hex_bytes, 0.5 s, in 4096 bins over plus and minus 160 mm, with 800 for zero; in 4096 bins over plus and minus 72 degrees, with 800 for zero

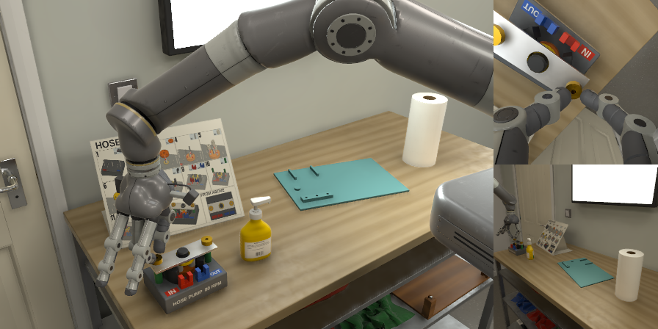R -191 576 753, 0 100 0, -36 0 -93, 10, tips 0 -18 176, 30 124 157, 0 16 178, -30 125 157. Base. Camera 1535, -1 46 89, 100 1 0

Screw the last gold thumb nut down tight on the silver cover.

809801825802803758EEE800800800800800800800800800800800800800800800
